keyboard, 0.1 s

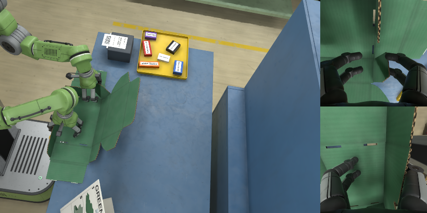R -234 1224 583, -10 99 1, -99 -10 11, 70, tips 19 -43 146, 18 43 146, -18 44 147, -18 -41 145. L -132 1193 754, 18 98 -2, 8 0 100, 46, tips 18 31 130, 18 -32 130, -18 -32 131, -18 32 130. Base. Camera 2064, 12 85 51, 99 -13 0

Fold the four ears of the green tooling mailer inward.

L> a1
